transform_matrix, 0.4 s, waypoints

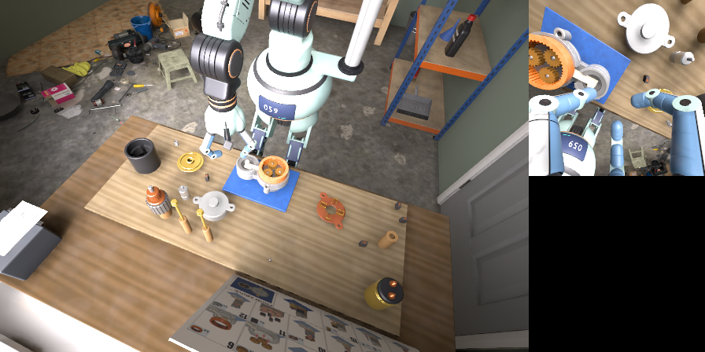R 399 -18 924, 0 1 -100, 1 -100 -1, 50, tips 0 -40 143, 26 15 133, -26 15 133. Base. Camera 782 206 1438, -54 -17 -82, -36 93 4
matrix: 1.000 0.009 0.005 0.399 0.009 -1.000 0.011 -0.018 0.005 -0.010 -1.000 0.924; gripper: 0.050; thumb: 0.000 -0.040 0.143; index: 0.026 0.015 0.133; middle: -0.026 0.015 0.133
base: 0.000 0.000 0.000

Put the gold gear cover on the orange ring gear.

matrix: 1.000 0.009 0.005 0.402 0.009 -1.000 0.007 -0.058 0.005 -0.007 -1.000 0.919; gripper: 0.030; thumb: 0.000 -0.026 0.133; index: 0.019 0.011 0.133; middle: -0.019 0.011 0.133
